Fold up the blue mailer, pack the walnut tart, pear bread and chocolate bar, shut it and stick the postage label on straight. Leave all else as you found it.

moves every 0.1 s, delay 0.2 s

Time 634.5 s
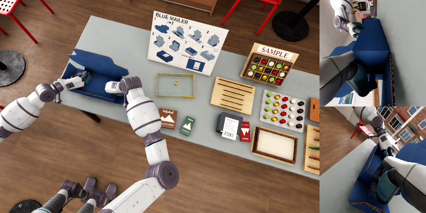C573 R442775356503599514405499532000t523547632i528565635m509556578e506722239 L394772388525544586405528513000t527450633i529431636m508444578e276749266

Lt502489495i502515489
L499506502
hold
L499506502502499499500
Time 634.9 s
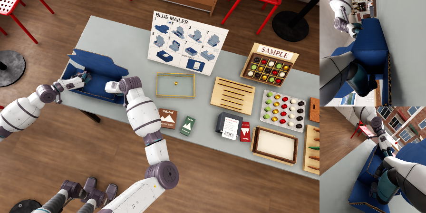C573 R442775356503599514405499532000t523547632i528565635m509556578e506722239 L394772388525543587405527514000t527451633i527431636m508444578e275749266

hold
L499506502504499499500
L498506502506500499500
Rt505513494
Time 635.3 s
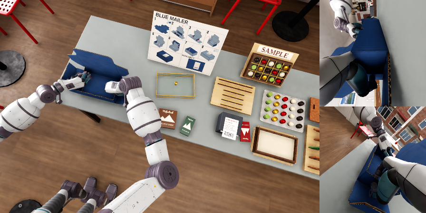C573 R442775357503599514405499532000t523547632i528565635m509556578e506722239 L394772388525542587405528514000t527451633i527431636m508444578e275749266

L498506502505499498500
L500507502t500487492i503514492
hold
hold
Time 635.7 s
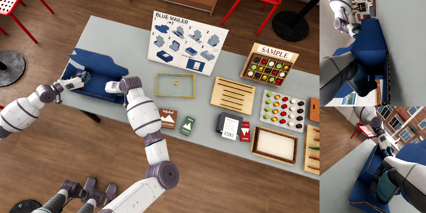C573 R442775357503599514405499532000t523547633i528565635m509556578e506722239 L394772388525541588405528514000t527451633i527430636m508444577e275749266

hold
hold
Rt504510496i502489494
Rt502503499i501496498
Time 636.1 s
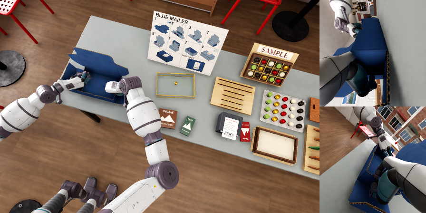C573 R442775357503599514405499532000t523546633i528565635m509556578e506722239 L394772388525541588405528514000t526450633i528430636m508444578e275749266

Rt500499500i500501500
hold
Rt500499500
Rt500499500i500501500
Rt500497500i499503500
Rt501492501i499510500m500499504
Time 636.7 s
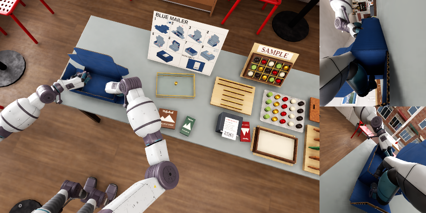C573 R442775356504599514405499532000t523544633i528567635m509556578e506722239 L394772388525541588405528514000t526450633i528430636m508444578e275749266

Rt501489500i498513500m500496506
Rt501488500i498513500m500500509
Rt501491501i499510500m500500508
Rt500496500m500504511
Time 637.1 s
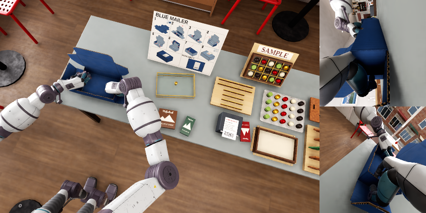C573 R442775356504599514405499532014t524533633i526581635m509554585e506722239 L394772388525541588405528514000t526450633i528430636m508444578e275749266

Rt500500501m500503511
Rt500502500m500502510
Rm499501509
Rm499499508
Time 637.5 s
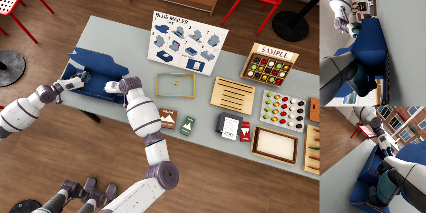C573 R442774357504599514405499532019t524531634i526585635m509556593e506722239 L394772388525540588405528514000t526450633i528430636m508444578e274748266

R500506500
R500502500
R500495500
R500479500m500501502
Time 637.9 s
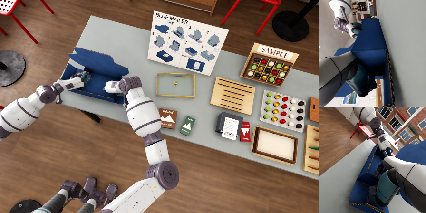C573 R442773356504599514405499532018t524532634i526585635m508555599e506722239 L394772388525540588405528514000t526450633i528430636m508444578e274748266

R501463500500500501500m500501500
R502454499500501506500m500501496
R504456498500502514500m500500495
R513460496501503521500
